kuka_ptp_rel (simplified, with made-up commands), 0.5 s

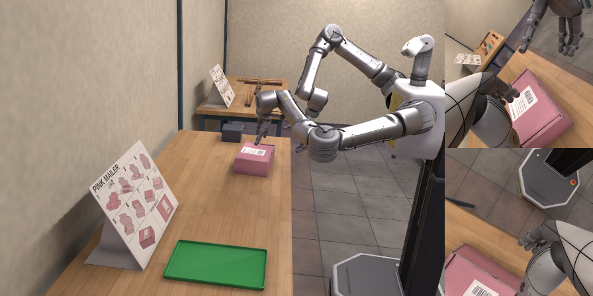R joints 123 34 -121 111 -84 45 96, 542 -44 166, 81 -4 -59, -59 3 -81, 104, tips 9 -10 133, 25 112 135, 7 113 135, -12 113 132. L joints 66 47 -49 101 91 -68 -34, 674 80 191, 21 -1 -98, 5 100 0, 104, tips 9 12 133, 26 -113 135, 6 -112 136, -12 -112 131. Torso joints 687. Base. Camera 485 1757 784, 20 -91 -36, -97 -22 3

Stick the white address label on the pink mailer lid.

L: PTP_REL {A1 -0.40, A2 1.72, A3 1.05, A4 0.60, A5 1.39, A6 -0.68, A7 -0.95}
L: SET_thumb({thumb_x -0.1, thumb_y -1.4, thumb_z -0.2})
L: SET_index({index_x -0.9, index_y 0.7, index_z 0.2})
